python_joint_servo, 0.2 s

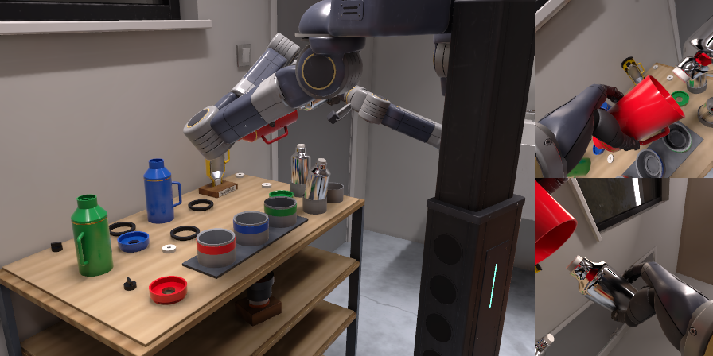R joints 77 23 -113 124 -68 -54 51, 502 -167 408, 86 -35 -36, 45 21 87, 63, tips 14 11 124, 24 89 126, 6 89 125, -11 43 56, -22 42 51. L joints 26 63 -65 109 29 -96 59, 514 62 353, 12 -9 -99, -99 0 -13, 79, tips 14 3 125, 24 -91 125, 6 -92 125, -11 -43 56, -22 -41 51. Torso joints 669. Base. Camera -588 847 615, 77 -56 -31, -59 -81 -1
right.servo_j([1.350, 0.405, -1.976, 2.165, -1.181, -0.944, 0.897])
right.gripper.move(0.063)
right.move_thumb(0.014, 0.011, 0.124)
right.move_index(0.024, 0.089, 0.126)
right.move_middle(0.006, 0.089, 0.125)
right.move_ring(-0.011, 0.043, 0.056)
right.move_little(-0.022, 0.042, 0.051)
left.servo_j([0.445, 1.101, -1.131, 1.900, 0.508, -1.684, 1.033])
left.gripper.move(0.079)
left.move_thumb(0.014, 0.003, 0.125)
left.move_index(0.024, -0.091, 0.125)
left.move_middle(0.006, -0.092, 0.125)
left.move_ring(-0.011, -0.043, 0.056)
left.move_little(-0.022, -0.041, 0.051)
torso.move(0.669)
base.move(0.000, 0.000, 0.000)

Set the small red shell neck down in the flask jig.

right.servo_j([1.360, 0.417, -1.979, 2.166, -1.171, -0.937, 0.906])
right.gripper.move(0.048)
right.move_thumb(0.018, 0.062, 0.107)
right.move_index(0.022, 0.063, 0.123)
right.move_middle(0.005, 0.061, 0.119)
right.move_little(-0.021, 0.041, 0.051)
left.servo_j([0.436, 1.104, -1.131, 1.892, 0.508, -1.686, 1.035])
left.gripper.move(0.064)
left.move_thumb(0.017, -0.042, 0.121)
left.move_index(0.022, -0.068, 0.124)
left.move_middle(0.006, -0.070, 0.122)
left.move_ring(-0.011, -0.043, 0.055)
left.move_little(-0.021, -0.041, 0.052)
base.move(-0.021, 0.033, 0.034)
